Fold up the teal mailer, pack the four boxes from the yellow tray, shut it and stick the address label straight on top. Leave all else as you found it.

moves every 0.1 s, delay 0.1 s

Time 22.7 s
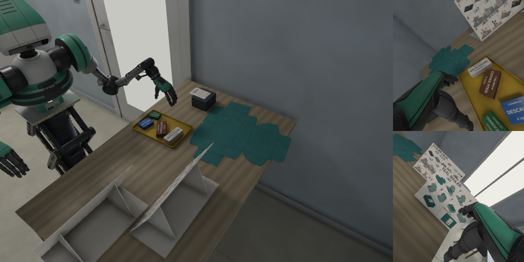C543 R324697416508600497591491458096t515488623i521604625m504607625r487607622l473602604e217659449 L448737567500600500418500557096t515512623i521394624m504394625r487393622l472396602e365736606

hold
L499499501
hold
hold
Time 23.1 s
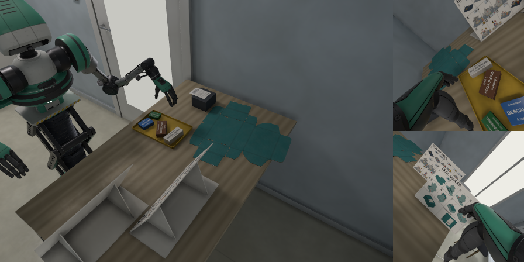C543 R324697416508600497590491458096t515488623i521604625m504607625r487607622l473602604e216659450 L448737567500600500418500557096t515512623i521394624m504394625r487393622l472396602e365736606

Lt500503499i500496498m500498499
Lt500511495i500486493m500492496r500495498l500498499
Lt500518489i500481488m500485491r500489494l499493495
Lt500519487i500480487m500484489r500481487l498485488
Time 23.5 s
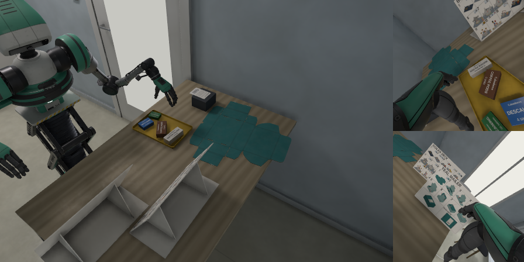C543 R324697416508600497590492458096t515488623i521604625m504607625r487607622l473602604e216659450 L448737567500600500418500557096t515526616i521380617m504383619r487385618l472392600e365736606

Lt502514488i500487488m500485488l498484485
Li500493492m500490491r500492493l499488489
Lt501503497i500497496r500493494
Lt498501499l499496495
